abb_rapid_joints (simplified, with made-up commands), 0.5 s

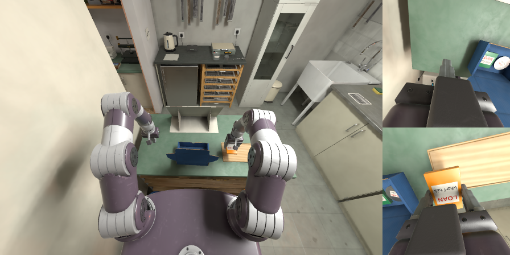R joints 12 43 45 63 -1 28 -8, 487 -277 987, 1 -1 -100, -4 -100 1, 69. L joints 7 45 17 92 1 22 -8, 496 243 1052, 7 0 -100, -1 -100 0, 0. Torso joints 923. Base. Head 0 52. Camera 20 0 1793, 62 0 -79, 0 -100 0
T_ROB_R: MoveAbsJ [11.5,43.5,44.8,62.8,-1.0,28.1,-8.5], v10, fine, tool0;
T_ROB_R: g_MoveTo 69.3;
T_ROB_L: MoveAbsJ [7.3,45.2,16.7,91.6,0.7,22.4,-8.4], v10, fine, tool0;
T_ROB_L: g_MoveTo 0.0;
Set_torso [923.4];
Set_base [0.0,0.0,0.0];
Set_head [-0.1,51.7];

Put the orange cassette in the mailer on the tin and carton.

T_ROB_R: MoveAbsJ [-2.0,41.1,46.7,66.3,0.0,25.5,-33.6], v300, fine, tool0;
T_ROB_R: g_MoveTo 61.0;
T_ROB_L: MoveAbsJ [7.3,45.2,16.7,91.6,0.8,22.3,-8.5], v10, fine, tool0;
T_ROB_L: g_MoveTo 0.4;
Set_base [0.0,0.1,0.0];
